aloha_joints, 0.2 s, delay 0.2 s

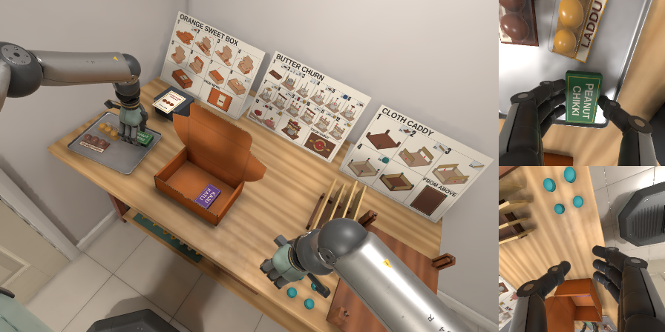R joints 111 56 -117 126 -66 -4 -10, 474 -237 169, 19 10 -98, -96 23 -16, 34, tips 0 -27 145, 23 25 147, 0 25 146, -23 25 146. L joints 88 32 -126 46 -60 24 -57, 651 421 28, 0 -1 -100, 98 21 0, 47, tips 0 33 145, 23 -32 147, 0 -32 146, -23 -32 146. Torso joints 766. Base. Camera 193 -161 828, 59 17 -79, 49 -85 19
[1.531, 0.560, -2.198, 0.795, -1.043, 0.413, -0.995, 0.37, 0.000, 0.033, 0.145, 0.023, -0.032, 0.147, 0.000, -0.032, 0.146, -0.023, -0.032, 0.146, 1.933, 0.977, -2.048, 2.191, -1.145, -0.072, -0.172, 0.27, 0.000, -0.027, 0.145, 0.023, 0.025, 0.147, 0.000, 0.025, 0.146, -0.023, 0.025, 0.146, 0.766, 0.000, 0.000, 0.000]

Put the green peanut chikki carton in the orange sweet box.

[1.586, 0.596, -2.182, 0.876, -1.083, 0.384, -0.982, 0.26, 0.000, 0.020, 0.142, 0.023, -0.024, 0.146, 0.000, -0.024, 0.145, -0.023, -0.025, 0.145, 1.934, 0.978, -2.048, 2.193, -1.146, -0.073, -0.171, 0.27, 0.000, -0.027, 0.145, 0.023, 0.025, 0.147, 0.000, 0.024, 0.146, -0.023, 0.024, 0.147, 0.766, 0.000, 0.000, 0.000]
